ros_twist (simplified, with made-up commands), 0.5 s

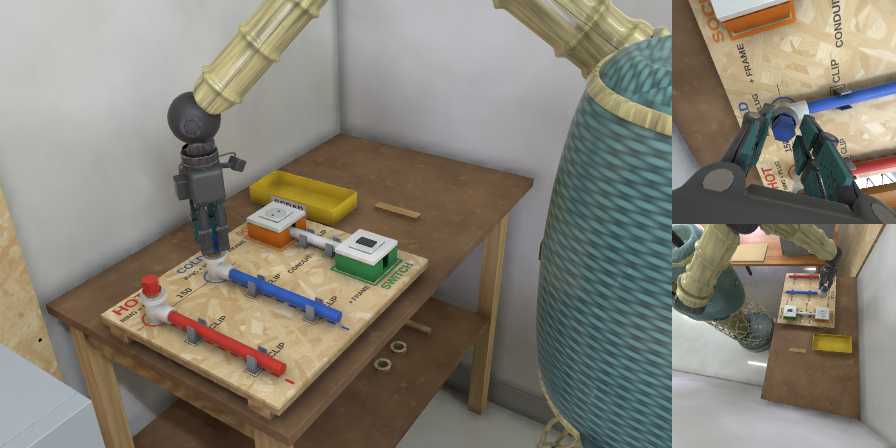R 777 81 123, 0 0 -100, -84 54 0, 37. Base. Camera 11 809 739, 48 -72 -50, -84 -54 -3

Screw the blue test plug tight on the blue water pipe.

twist: {linear: {x: 0.001, y: -0.002, z: 0.003}, angular: {x: 0.00, y: 0.00, z: 1.39}}
gripper: {position: 0.037}
cmd_vel: {linear: {x: 0.000, y: 0.000}, angular: {z: 0.000}}
